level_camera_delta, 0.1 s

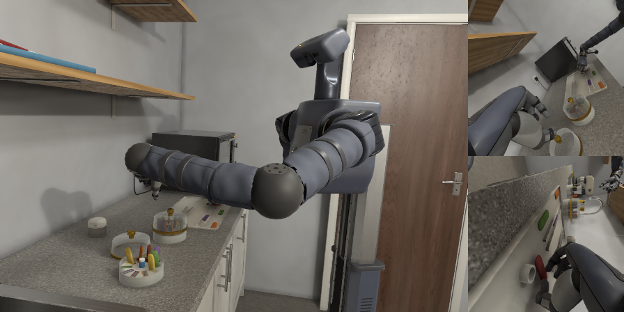R -103 450 1479, -67 74 8, -16 -4 -99, 7, tips 18 31 106, 18 62 108, 6 44 69, -10 40 61, -21 40 56. L -209 226 841, -8 88 48, 14 48 -86, 9, tips 15 -30 124, 15 -64 126, 6 -44 74, -10 -40 66, -22 -39 60. Base. Camera 463, 1 13 99, 100 -5 0

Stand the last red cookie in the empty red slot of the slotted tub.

R498480487498502499497t499501499i500496499m500500498r500501499l501501499 L500500500500500500501t500500500i500500500m500500499r500500499l500500500 B500500500
